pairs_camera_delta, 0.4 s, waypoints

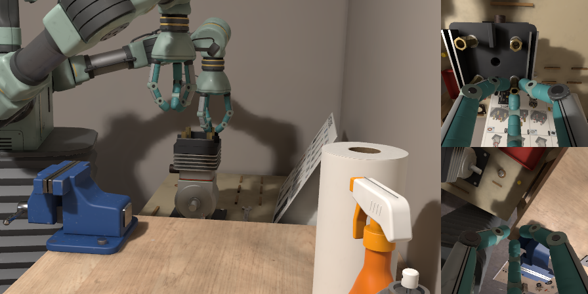R -99 -90 1123, -3 98 21, -10 20 -97, 16, tips 0 -16 147, 14 9 147, -14 8 146. L -23 -53 1416, -2 98 21, -44 -20 88, 16, tips 0 16 146, 14 -8 146, -14 -8 146. Base. Camera 494, 3 -98 -21

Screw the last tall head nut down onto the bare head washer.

R: grip=-1 thumb thumb_x=+0 thumb_y=+0 thumb_z=+0 index index_x=+0 index_y=+0 index_z=+0 middle middle_x=+0 middle_y=+0 middle_z=+0 | L: position x=+0 y=+0 z=+0 rotation rx=-0.9 ry=+34.9 rz=+7.4 grip=-8 thumb thumb_x=+0 thumb_y=-5 thumb_z=-2 index index_x=-6 index_y=+3 index_z=-3 middle middle_x=+7 middle_y=+5 middle_z=-3 | base forward=+0 left=+0 turn_left=+0.0
